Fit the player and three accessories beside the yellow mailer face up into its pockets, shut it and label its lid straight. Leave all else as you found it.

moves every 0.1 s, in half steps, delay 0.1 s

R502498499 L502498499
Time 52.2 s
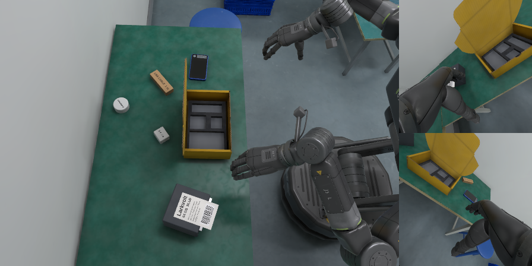C564 R575719426500600500400500503096t515488623i521606624m504606625r487607622l472604602e626701493 L544719327500600500600500496096t515512623i521394624m504394625r487393622l472396602e606706267

L502498495
L502498486
L502498471
L502498453
L501498436
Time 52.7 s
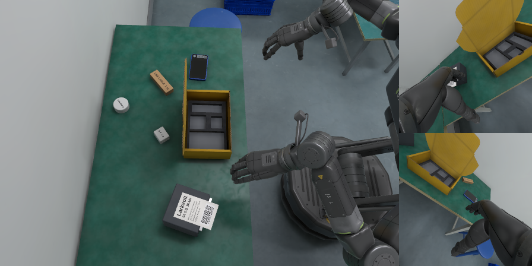C564 R575719426500600500400500503096t515488623i521606624m504606625r487607622l472604602e626701493 L544719322500600500600500496096t515512623i521394624m504394625r487393622l472396602e609707263

L502498424
L501498422
L502498430
L501496446
L501498464
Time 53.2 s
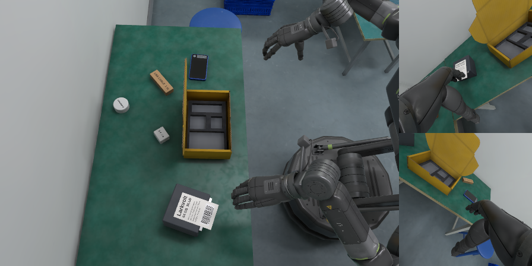C564 R575719426500600500400500504096t515488623i521606624m504606625r487607622l472604602e626701493 L544719305500600500600500496096t515512623i521394624m504394625r487393622l472396602e618706254

L500498480
L501498493
hold
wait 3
L504496503
hold
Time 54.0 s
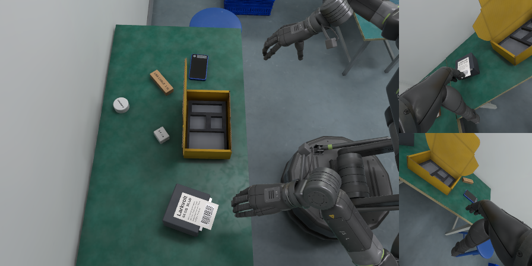C564 R575719426500600500400500504096t515488623i521606624m504606625r487607622l472604602e626701493 L544719302500600500600500496096t515512623i521394624m504394625r487393622l472396602e619706253

hold
L503496501
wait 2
B501500500
B506500499
B515499497
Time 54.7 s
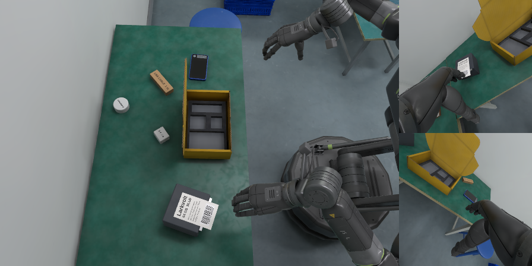C564 R575719426500600500400500504096t515488623i521606624m504606625r487607622l472604602e626701493 L544718302500600500600500496096t515512623i521394624m504394625r487393622l472396602e618706253

B526499495
B536498493
B544498492
B551497490
B557497489
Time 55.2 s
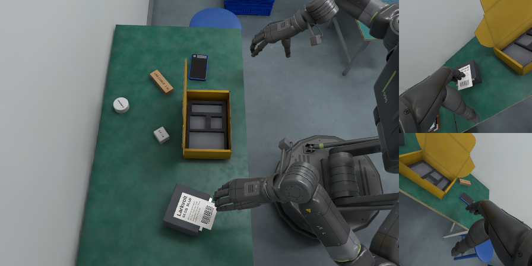C564 R560719430500600500400500506096t515488623i521606624m504606625r487607622l472604602e610701497 L526718307500600500600500494096t515512623i521394624m504394625r487393622l472396602e596706257

B561497488
B562497488
B563496488
B562496489
B559497489
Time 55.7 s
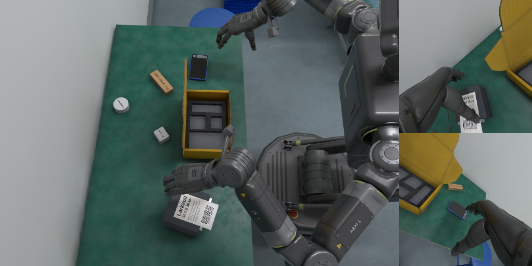C564 R531719438500600500401500510096t515488623i521606624m504606625r487607622l472604602e583701503 L491718317500600500599500490096t515512623i521394624m504394625r487393622l472396602e559706264

B553498490
B547498491
L505496497 B539498493
B529498494
B520499496
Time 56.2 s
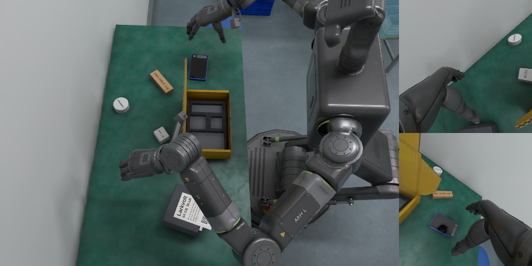C564 R508719446501600500401501513096t515488623i521606624m504606625r487607622l472604602e564701508 L464719326500600500599500487096t515512623i521394624m504394625r487393622l472396602e534706270

B510500498
hold
hold
hold
hold
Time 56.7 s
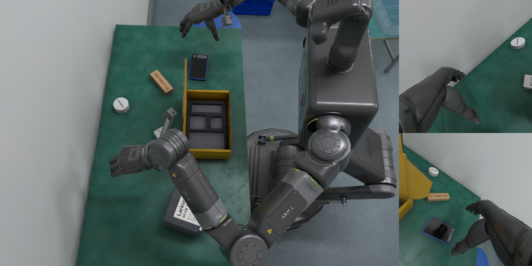C564 R505718447500600500401500514096t515488623i521606624m504606625r487607622l472604602e562701509 L461718327500600500599500486096t515512623i521394624m504394625r487393622l472396602e531706270

hold
hold
hold
hold
hold
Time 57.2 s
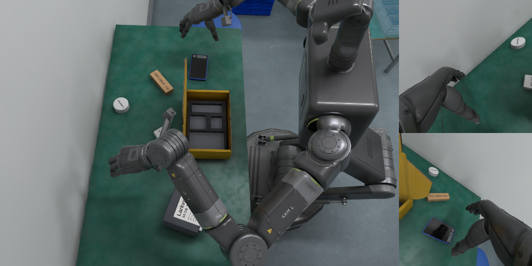C564 R505719447500600500401500514096t515488623i521606624m504606625r487607622l472604602e562701509 L461718327500600500599500486096t515512623i521394624m504394625r487393622l472396602e531706271

Li501500500r500505501
Lm501500500r500528499l501515506
Li502500500m502500500r501560477l505546502
Lr502557452l507562477
Lr505531449l506545454
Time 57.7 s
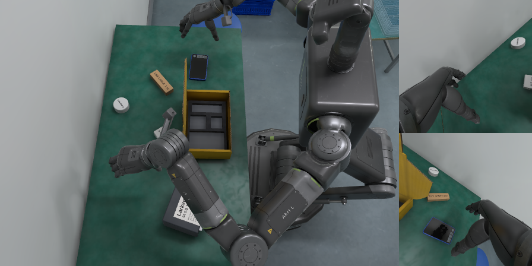C564 R505719447500600500401500514096t515488623i521606624m504606625r487607622l472604602e562701509 L461718327500600500599500486096t515512623i523395624m505394625r486444609l473432608e531706271

Lr501506470l504516459
Ll501500482
Lr500500497l501500496
Ll501500498
Ri501500500r500495501 Lr500500499l500499497
Rm501500500r500472499l501485506
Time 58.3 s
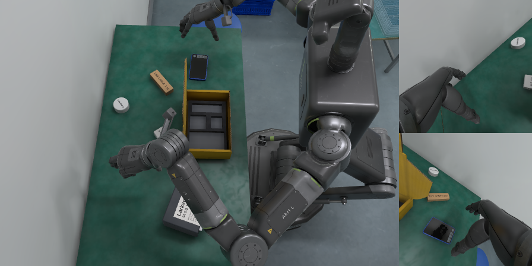C564 R505719447500600500401500514096t515488623i521606624m504606625r487607622l472604602e562701509 L461718327500600500599500486096t515512623i523394624m506394625r490460566l479462561e531706271

Ri502500500m502500500r501440477l505454502
Rr502443452l507438477
Rr506470449l506455454
Rr502494471l504484459
Rr500500490
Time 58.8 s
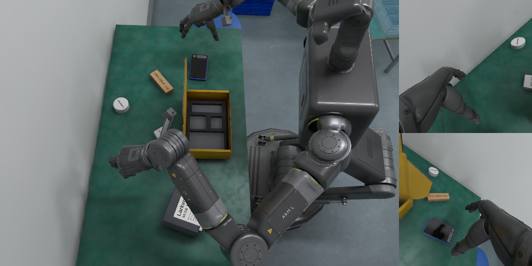C564 R505719447500600500401500514096t515488623i523605624m506606625r490540572l478537572e562701509 L461718327500600500599500486096t515512623i523394624m506394625r490460566l478461560e531706271

Rr500500497l501500495
R502502499t500504501i500493501m500496500l501501498 L503500501500502500500t500496501i500507501m500504500
R505510497502500499500t500510501i500492501m500490500 L503502505500510500500t500490501i500513501m500510500
R508522494506498499500t500508501i500493500m500488500 L506504513501520502500t500489501i501514500m500512500
R515538489510496498500t500506500i501495500m500495500 L510508522499534503500t500487500i501511500m500512500
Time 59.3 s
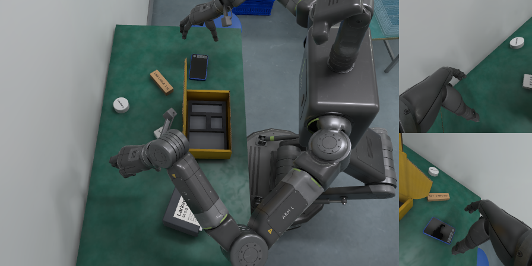C564 R505720447501600501401500514089t515495624i523598625m506599625r490540566l479539560e562702509 L461719328500600500598500482087t515505624i523405626m506401625r490460566l478461560e531706270

R518556483512496497500t500501500i501499500 L514514529500546504500t500488500i500512500m500512500
R521570479516496497500t500507501i500497501m500498500r500500499l500500499 L514516533500556504500t500488500i500506500m500512500
R523576478516494497500t500502500i500499500m500499500 L514518535500560504500t500494500i500505500m500506500
R522570481516494497500t500506500i500496500m500497500 L515518537500562504500t500496500i500503500m500505500
R519556484512496497500t500510500i500494500m500495500r500500497l500500497 L516518539500560504500t500501500i500501500m501500500
